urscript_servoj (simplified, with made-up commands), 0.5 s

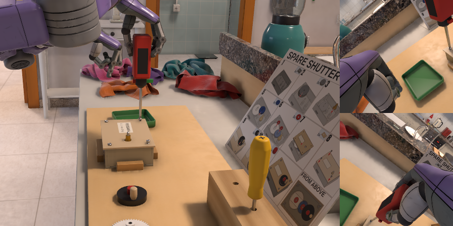R joints 130 4 -77 86 -118 96 -106, 548 107 247, -2 0 -100, 100 6 -2, 35, tips 15 21 124, 20 71 125, 4 71 124, -12 71 121. L joints 63 56 -12 131 53 -99 40, 473 268 150, 1 0 -100, -100 0 -1, 0, tips 21 -44 80, 17 -47 124, 6 -44 74, -10 -40 66. Torso joints 354. Base. Camera 414 -905 445, 19 92 -33, 98 -19 3
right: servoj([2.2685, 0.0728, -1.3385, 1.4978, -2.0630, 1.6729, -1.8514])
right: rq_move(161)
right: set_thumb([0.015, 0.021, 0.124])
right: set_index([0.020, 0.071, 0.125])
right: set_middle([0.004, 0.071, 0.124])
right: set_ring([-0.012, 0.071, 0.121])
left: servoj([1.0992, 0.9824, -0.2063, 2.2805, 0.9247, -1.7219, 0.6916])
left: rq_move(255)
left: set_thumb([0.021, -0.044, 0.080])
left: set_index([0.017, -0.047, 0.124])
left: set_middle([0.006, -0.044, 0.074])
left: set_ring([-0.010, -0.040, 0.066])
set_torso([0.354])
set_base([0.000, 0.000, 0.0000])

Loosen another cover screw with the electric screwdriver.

right: servoj([2.3171, 0.0818, -1.3245, 1.5689, -2.0070, 1.7272, -1.7911])
right: rq_move(199)
right: set_thumb([0.016, 0.063, 0.107])
right: set_index([0.020, 0.048, 0.118])
right: set_middle([0.004, 0.057, 0.120])
right: set_ring([-0.012, 0.064, 0.120])
left: servoj([1.1001, 0.9837, -0.2042, 2.2842, 0.9266, -1.7243, 0.6935])
left: set_thumb([0.022, -0.044, 0.081])
left: set_index([0.017, -0.048, 0.125])
